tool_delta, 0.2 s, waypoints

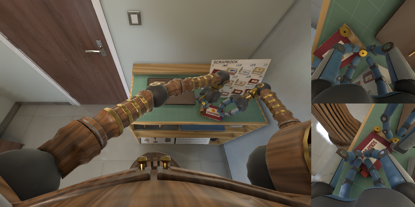R 480 806 385, -71 65 -28, 17 54 83, 17, tips 0 -18 179, 18 -1 179, 0 18 179, -18 0 179. L 372 803 467, 0 100 0, -98 0 18, 34, tips 0 27 179, 27 0 179, 0 -27 179, -27 0 179. Base. Camera 850, 0 87 50, 100 0 0

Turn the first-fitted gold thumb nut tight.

R497503505500500500511i500500500m498512505r478508507 L500499501500500453501t500500500i500500500m500500500r500500500 B500500500
